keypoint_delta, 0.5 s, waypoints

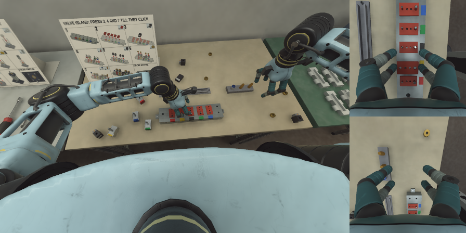R 384 406 314, 22 98 2, 10 0 -100, 60, tips 19 -38 131, 19 38 131, -19 38 131, -19 -38 131. L 48 494 258, 42 90 4, 9 0 -100, 44, tips 19 30 131, 19 -30 131, -19 -31 131, -19 31 131. Base. Camera 571, 0 92 40, 100 0 0

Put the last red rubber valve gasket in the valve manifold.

R500500500499500505500500496t500500500i500500500m500500500r500500500 L500508498501499495501500504t500500500i500500500m500508499r500493499 B500500500
